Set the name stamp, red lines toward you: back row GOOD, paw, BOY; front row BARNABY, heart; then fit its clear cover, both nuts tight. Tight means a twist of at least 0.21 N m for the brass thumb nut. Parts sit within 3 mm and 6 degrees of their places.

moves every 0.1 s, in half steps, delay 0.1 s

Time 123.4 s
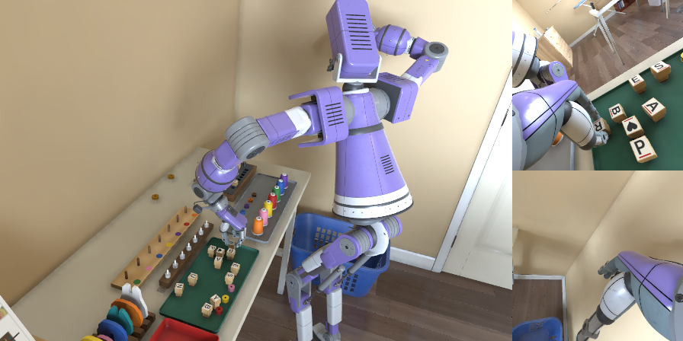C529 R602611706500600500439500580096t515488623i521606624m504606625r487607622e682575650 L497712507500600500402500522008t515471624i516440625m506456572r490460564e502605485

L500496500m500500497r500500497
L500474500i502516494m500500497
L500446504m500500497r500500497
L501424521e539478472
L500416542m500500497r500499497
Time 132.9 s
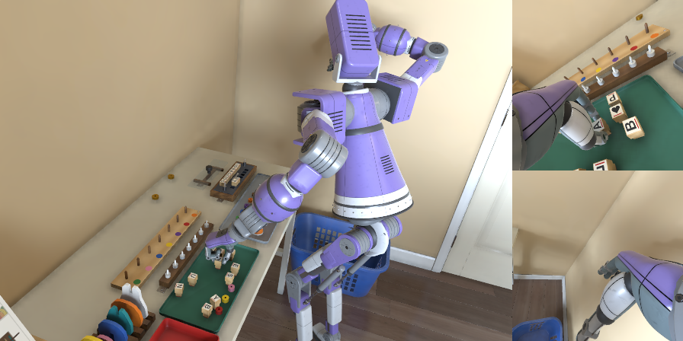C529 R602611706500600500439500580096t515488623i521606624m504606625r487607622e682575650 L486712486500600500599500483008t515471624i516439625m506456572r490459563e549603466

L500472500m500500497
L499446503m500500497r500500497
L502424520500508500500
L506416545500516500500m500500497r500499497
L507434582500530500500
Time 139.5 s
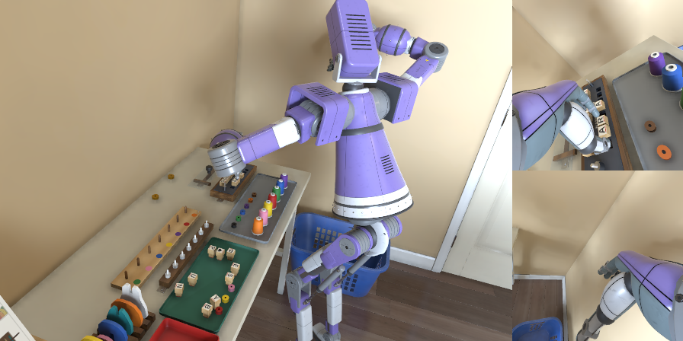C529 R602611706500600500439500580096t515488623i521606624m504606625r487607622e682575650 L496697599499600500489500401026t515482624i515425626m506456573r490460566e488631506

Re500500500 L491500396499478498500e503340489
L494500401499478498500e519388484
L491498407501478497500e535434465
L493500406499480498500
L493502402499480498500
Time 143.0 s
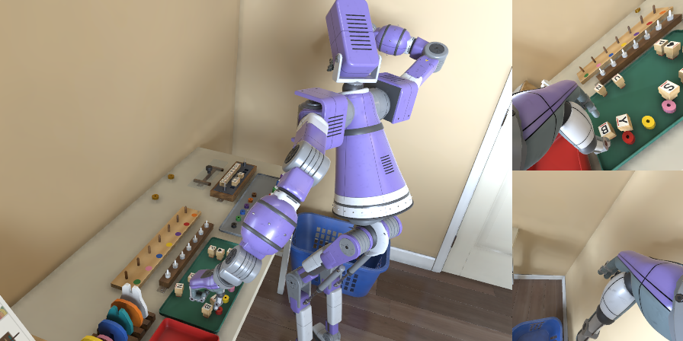C529 R602611706500600500439500580096t515488623i521606624m504606625r487607622e682575650 L483707438500600500591500458023t515480624i515427626m506456574r490460566e540611467

L500530500t500496500i500506500
L500520500t500496500i500506500
L502510499t500496500i500506500
Lt500496500i500506500
L500500500t500495500i500506500
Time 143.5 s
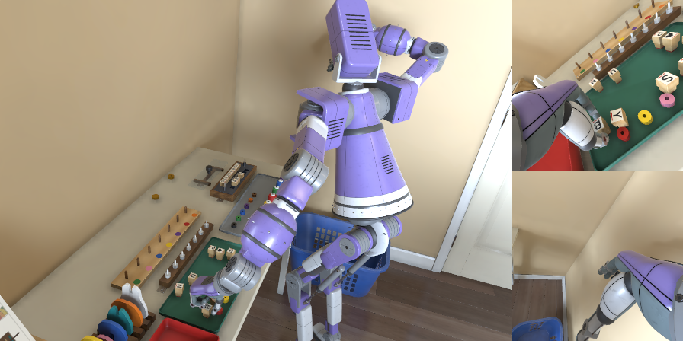C529 R602611706500600500439500580096t515488623i521606624m504606625r487607622e682575650 L483712438500600500591500458012t515473625i515436626m506456574r490460566e540617467

Lt500495500i501506500
Lt500496499i500505498
Lt501490497i502511496m500500498r500500498
Lt501484495i502516494m500500497r500500497
Lt502482494i503516494
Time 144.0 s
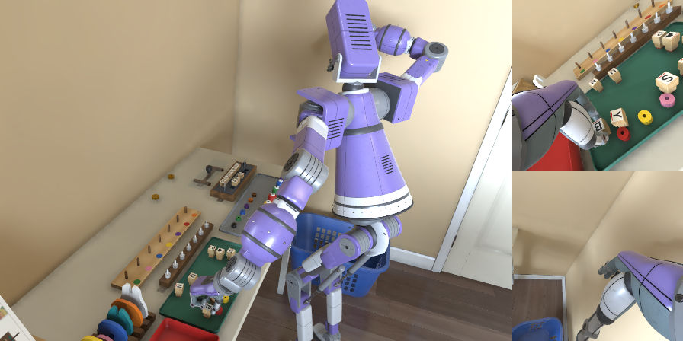C529 R602611706500600500439500580096t515488623i521606624m504606625r487607622e682575650 L483712438500600500591500458009t515472625i516439625m506456573r490460565e540617467

Lt502482494i503517494m500500497r500500497
Lm500500497r500500497
L500488500m500500497
L500462500t501483495m500500497r500499497
L501436509500504500500
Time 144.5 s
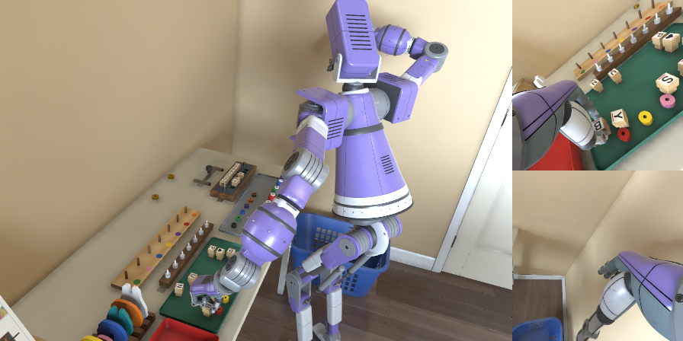C529 R602611706500600500439500580096t515488623i521606624m504606625r487607622e682575650 L483710438500600500591500458008t515471624i516439626m506456569r490460560e540616467

L501416529500516500500m500500497r500499497e520422498
L503420559501532502500e517422501
L504442593501550502500t502483495m500500497r500499498e510432505
L505470618502564499500
L505488630502570499500
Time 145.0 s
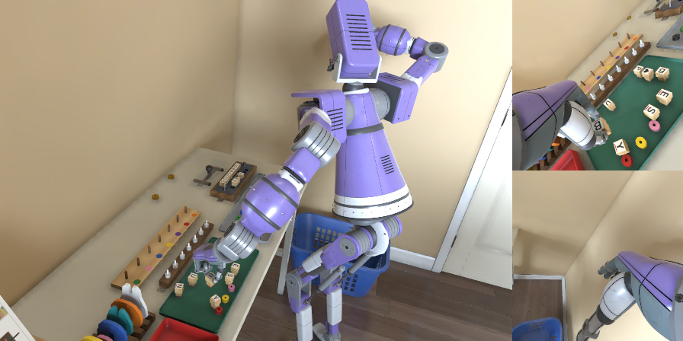C529 R602611706500600500439500580096t515488623i521606624m504606625r487607622e682575650 L484693453500600499577500436008t515471624i516439626m506456565r490458556e544598467

L506498631502570499500m500499498r500499499
L507502629502568499500
L507502629502570499500
L507502629502570499500e451488515
L507500629502570499500
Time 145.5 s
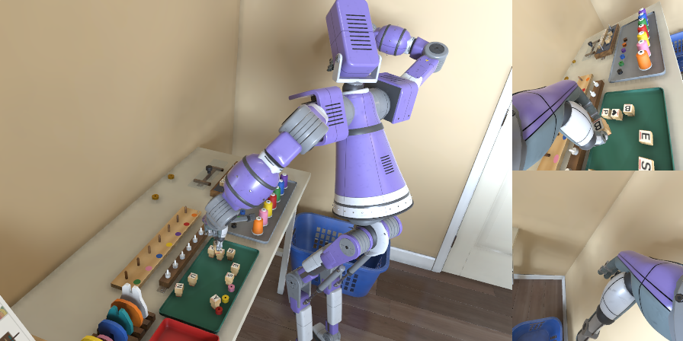C529 R602611706500600500439500580096t515488623i521606624m504606625r487607622e682575650 L486692486500600499524499403008t515471624i516439626m506455562r490457555e536589471

L507500629502568499500
L506500627502568499500
L507500629503568501500
L506500627500568500500e424512536
L506500627500568500500
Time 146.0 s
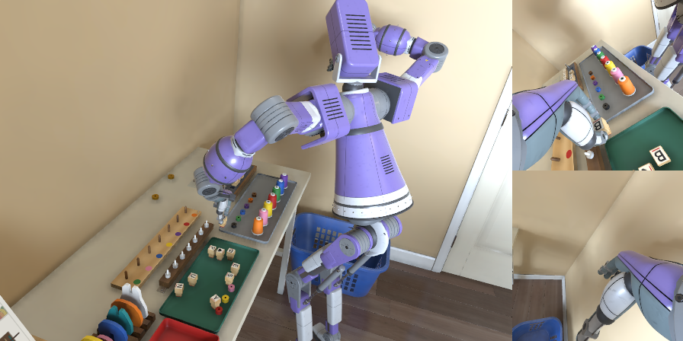C529 R602611706500600500439500580096t515488623i521606624m504606625r487607622e682575650 L487692519500600500463500407008t515471624i516439626m506455562r490457555e518587478

L505500625502566499500
L509500628502568499500
L508500626502568499500t503483495
L506500627500566500500
L506500627501566502500
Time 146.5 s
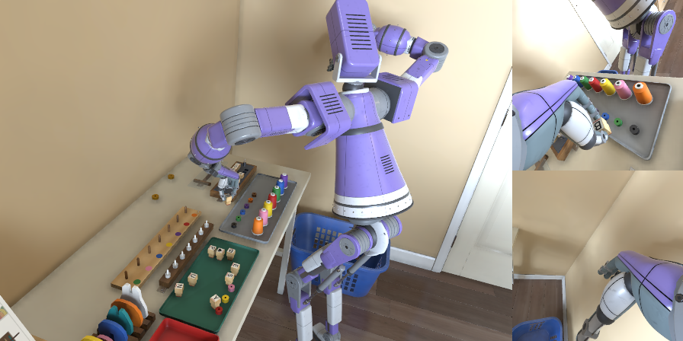C529 R602611706500600500439500580096t515488623i521606624m504606625r487607622e682575650 L489693552501600500416501446008t515471624i516439626m506455562r490457555e497598491

L505498625501566502500
L506498627500568500500
L507500629500568500500e450596639
L508508623500564500500
L506522604501556502500
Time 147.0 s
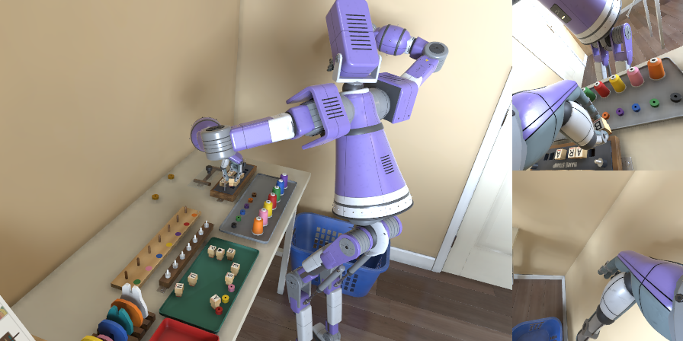C529 R602611706500600500439500580096t515488623i521606624m504606625r487607622e682575650 L490693585500600500400500503008t516471624i516439626m506455562r490457555e481625517

L508532579500544500500
L505530551500528500500
L502528527501514502500
L501542509501506502500
L500546500
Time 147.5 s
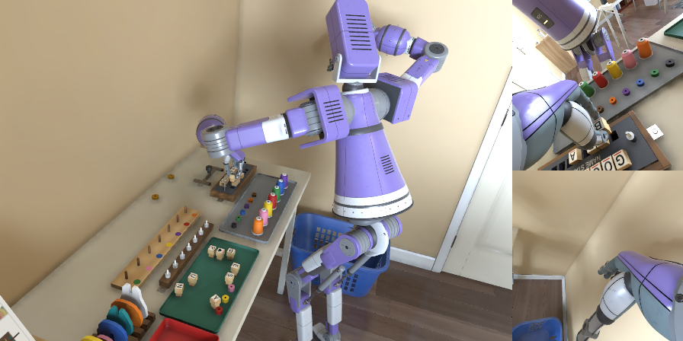C529 R602611706500600500439500580096t515488623i521606624m504606625r487607622e682575650 L491700600500600500405500532008t516471624i516439626m506455562r490457555e479635542

L499528498
hold
hold
hold
L501502502
L501506502500498500500
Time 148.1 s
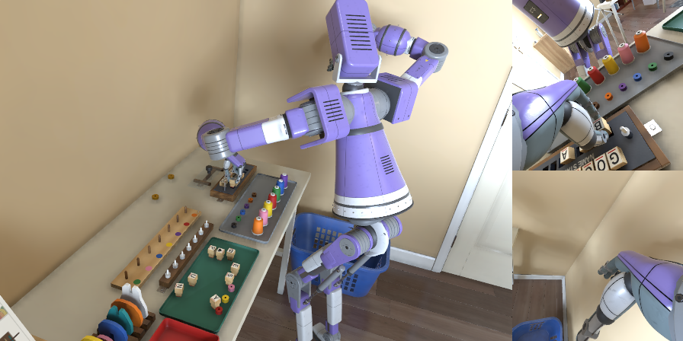C529 R602611706500600500439500580096t515488623i521606624m504606625r487607622e682575650 L491705600500600500405500532008t516471624i516439626m506455562r490457555e480638543

L501508502
L500510500
L500510500
L502510499
L500510500
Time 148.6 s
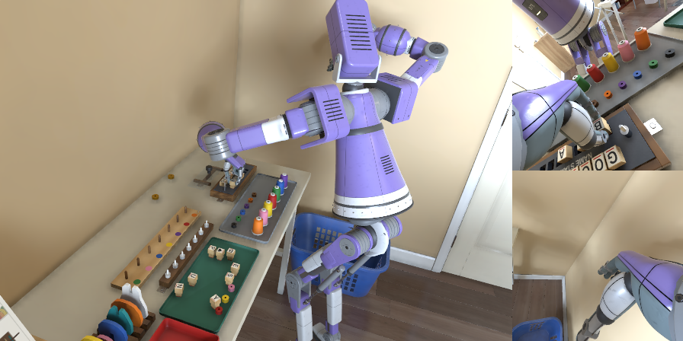C529 R602611706500600500439500580096t515488623i521606624m504606625r487607622e682575650 L491707601500600500405500531008t516471624i516439626m506455562r490457555e480639544

L500512500
L500512500
L500510500
L500510500
L502510499
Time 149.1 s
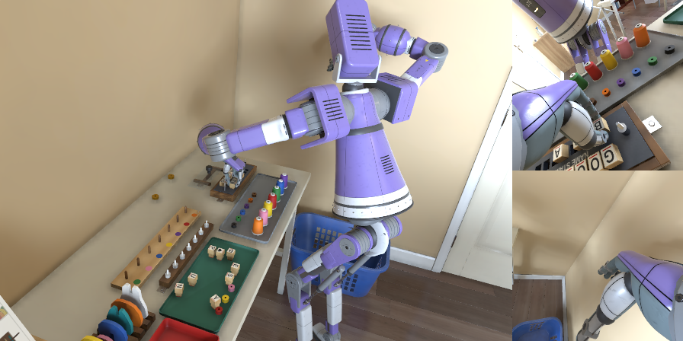C529 R602611706500600500439500580096t515488623i521606624m504606625r487607622e682575650 L491710601500600500405500531008t516471624i516439626m506455562r490457555e480640544

L502508499
hold
L500500500
hold
hold
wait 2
